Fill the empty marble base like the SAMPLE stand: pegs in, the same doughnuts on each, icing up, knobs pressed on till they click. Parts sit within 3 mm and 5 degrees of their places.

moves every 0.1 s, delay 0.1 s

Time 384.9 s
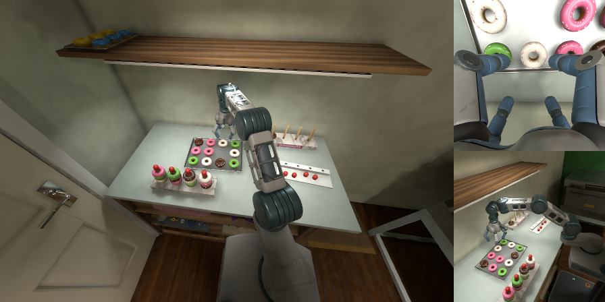C549 R495651423498600509437491577083t500449657i551500657m500551657r449500657e520579349

R458508496
R470506498499499501500
R485503499
hold
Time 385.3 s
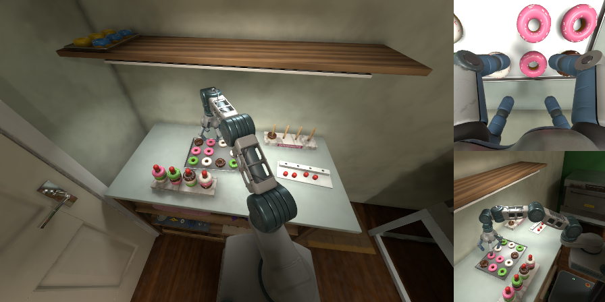C549 R477655421497600508436492576083t500449657i551500657m500551657r449500657e509586350

hold
hold
hold
hold
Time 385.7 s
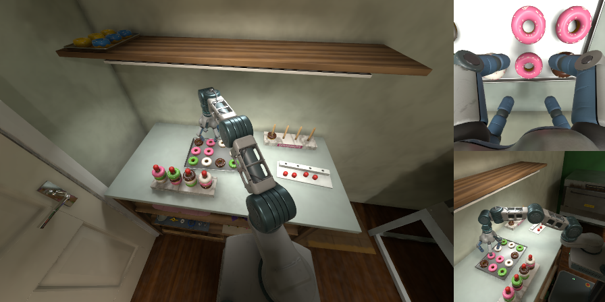C549 R475655421496600508435492576083t500449657i551500657m500551657r449500657e508587350

R500510502t500505500i495500500m500495500r505500500
R499522503
R499531503t500505500i495500500m500495500r505500500
R499532501t500505500i495500500m500495500r505500500
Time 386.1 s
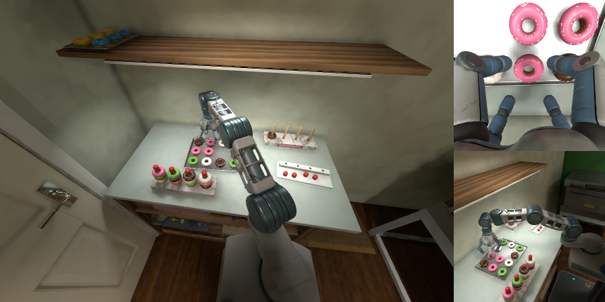C549 R475661422496600508436492576075t500453657i547500657m500547657r453500657e508589351

R500526501t500505500i495500500m500495500r505500500
R500519501t500505500i495500500m500495500r505500500
R500510500t500505500i495500500m500495500r505500500
Rt500505500i495500500m500495500r505500500
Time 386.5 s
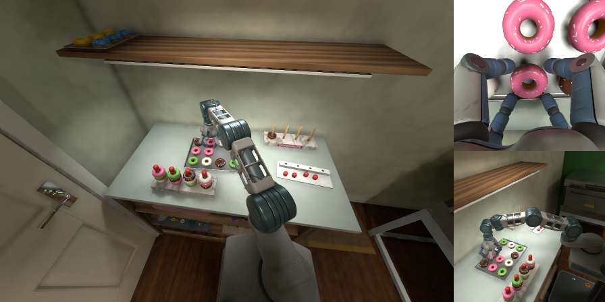C549 R475672422496600508436492576063t500459657i542500657m500542657r458500657e508593353

Rt500505500i495500500m500495500r505500500
Rt500505500i495500500m500495500r505500500
Rt500499500i501500500m500495500r499500500
Rt500502499i496500499m500497499r503500499
Rt500506498i491500497m500493497r509500497
Rt500507498i489500497m500492497r511500497
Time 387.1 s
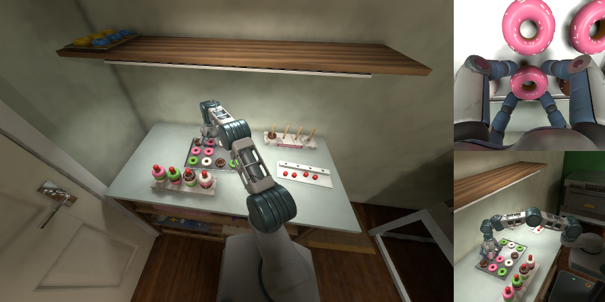C549 R475672422496600508436492576054t500463657i538500658m500536657r462500657e508593353

R500498500
R500486500r509500498
R503474500
R515473501501500499500i492500498
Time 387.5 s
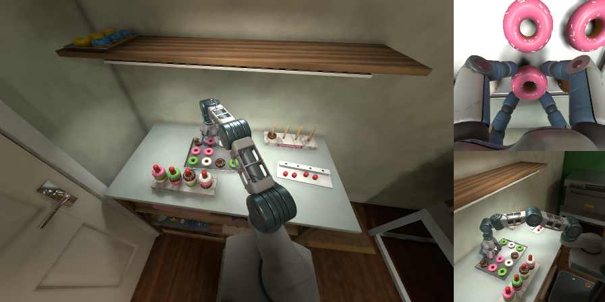C549 R475668422496600508436491576052t500464657i536500657m500536657r463500657e508592352

R530478504
R542482505501501500500
R548483506
R550482506501501500500
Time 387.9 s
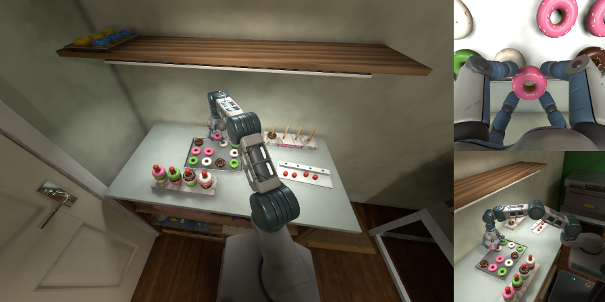C549 R489659424497599510436490576051t500465657i536500657m500535657r464500657e515584351

R550482507
R549482507501501499500
R549481508
R549480507501501499500
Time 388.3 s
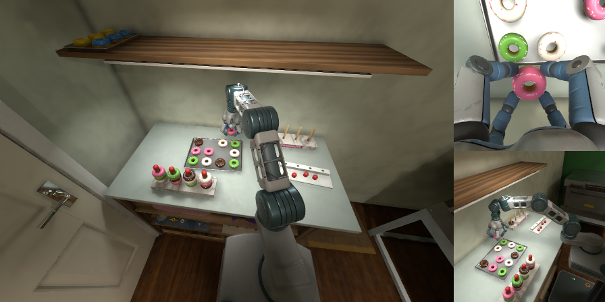C549 R510651427497599511437490577050t500465657i536500657m500535657r464500657e527577350

R549478508501501499500
R548478507501501499500
R547477508501501499500
R547477507501501499500
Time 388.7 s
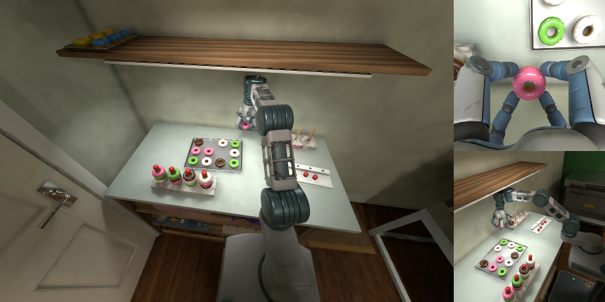C549 R530642430499599513438489577050t500465657i535500657m500534657r465500657e538575350

R549479506501501499500
R550483504501501499500
R551488502501501498500
R551496499501501498500
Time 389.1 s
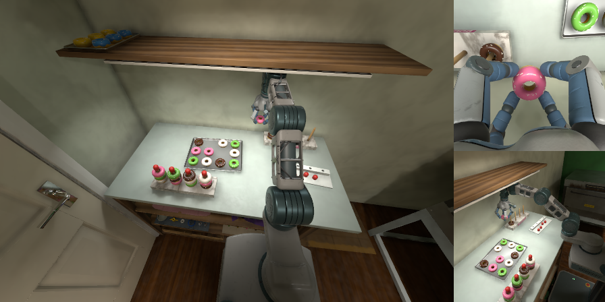C549 R552633433500599515439489578050t500466657i535500657m500534657r465500657e548576351

R548503497
R539507496501501499500
R528508497
R513504498
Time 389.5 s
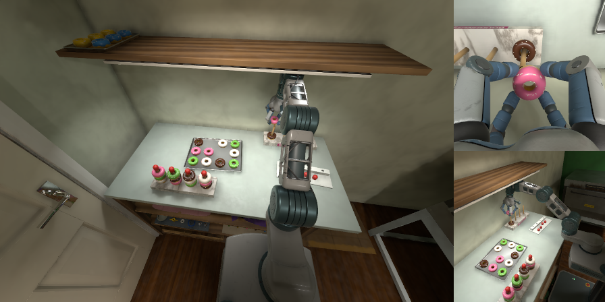C549 R570635431502599516440489579049t500466657i535500657m500534657r465500657e558576350

hold
R500500500
Ri493499498r507499498
hold
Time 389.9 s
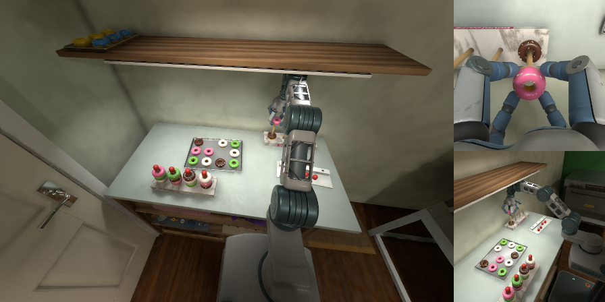C549 R573635431502599516440489579049t500466657i535500657m500534656r465500657e560576350

Ri493499498r507499498
R499504500i493499498r507499498
R499512500i493499498r507499498
R499521500499500501500i493499498r507499498
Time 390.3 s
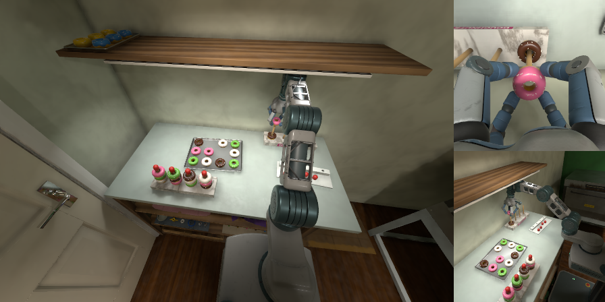C549 R572637431502599516440489579049t500466657i535500657m500534656r465500657e559576350

R500528500498500502500i493499498r507499498
R501532500496500503500i493499498r507499498
R501534501495500504500i493499498r507499498
R501531501495500503500i493498498r507498498
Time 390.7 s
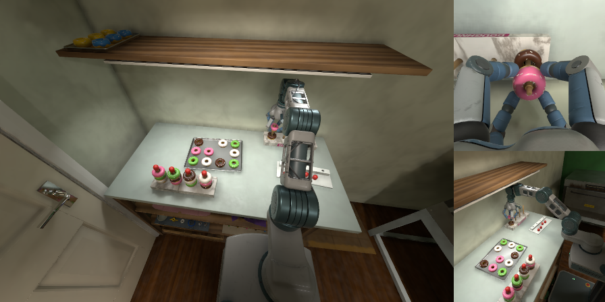C549 R572649431499599511440490579049t500466657i535500657m500534656r465500657e561579352

R501523500i493498498r507498498
R500513500500500501500i493498498r507498498
Ri493498498r507498498
R501501500i493498498r507498498
